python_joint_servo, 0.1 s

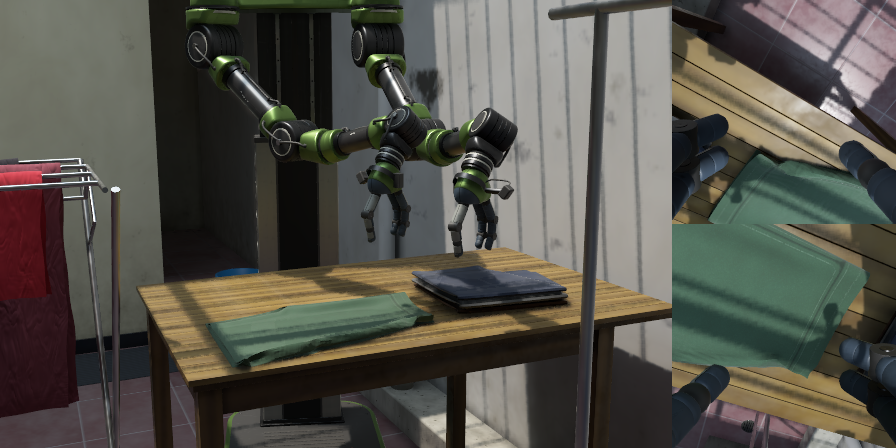R joints -44 45 59 -41 -102 -97, 584 169 997, -1 0 -100, -66 75 0, 72, tips 0 -45 145, 12 44 147, -12 44 147. L joints 14 46 58 35 -83 120, 750 319 997, 0 0 -100, 67 -74 0, 72, tips 0 45 146, 12 -44 146, -12 -44 147. Torso joints 675. Base. Camera 2249 -79 1328, -98 8 -18, 9 100 -1
right.servo_j([-0.771, 0.785, 1.023, -0.714, -1.783, -1.695])
right.gripper.move(0.072)
right.move_thumb(0.000, -0.045, 0.145)
right.move_index(0.012, 0.044, 0.147)
right.move_middle(-0.012, 0.044, 0.147)
left.servo_j([0.236, 0.794, 1.009, 0.604, -1.445, 2.101])
left.gripper.move(0.072)
left.move_thumb(0.000, 0.045, 0.146)
left.move_index(0.012, -0.044, 0.146)
left.move_middle(-0.012, -0.044, 0.147)
torso.move(0.675)
base.move(0.000, 0.000, 0.000)

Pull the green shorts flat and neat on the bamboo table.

right.gripper.move(0.073)
right.move_thumb(0.000, -0.046, 0.145)
right.move_middle(-0.012, 0.045, 0.147)
left.servo_j([0.237, 0.793, 1.010, 0.604, -1.445, 2.101])
left.gripper.move(0.073)
left.move_thumb(0.000, 0.046, 0.146)
left.move_middle(-0.012, -0.045, 0.147)
base.move(-0.015, 0.020, -0.118)
